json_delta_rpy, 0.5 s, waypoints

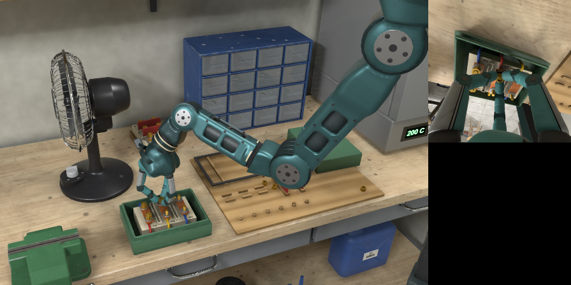R 530 127 76, 0 0 -100, -70 -71 0, 11, tips 0 -14 150, 12 7 150, -12 7 152. Base. Camera -111 836 833, 48 -70 -53, -82 -57 2

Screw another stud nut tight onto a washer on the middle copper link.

{"arm": {"position": {"x": -0.2, "y": 0.8, "z": 0.3}, "rotation": {"roll": -0.3, "pitch": -0.1, "yaw": 53.8}, "grip": 0.11, "thumb": {"thumb_x": 0.0, "thumb_y": -5.1, "thumb_z": 2.2}, "index": {"index_x": 5.1, "index_y": 2.6, "index_z": 2.2}, "middle": {"middle_x": 3.0, "middle_y": -1.4, "middle_z": 0.0}}, "base": {"forward": 0.2, "left": 0.0, "turn_left": 0.0}}
